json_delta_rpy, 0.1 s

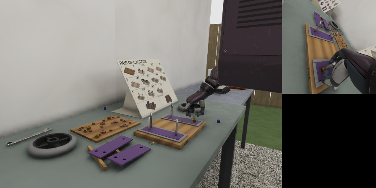R 373 -243 44, 4 0 -100, 50 86 2, 13, tips 14 22 91, 14 58 92, 5 36 62, -8 34 56, -18 33 50. Base. Camera -86 433 307, 75 -63 -21, -64 -77 1

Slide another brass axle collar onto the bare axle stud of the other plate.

{"arm": {"position": {"x": 0.4, "y": -0.2, "z": 13.2}}}
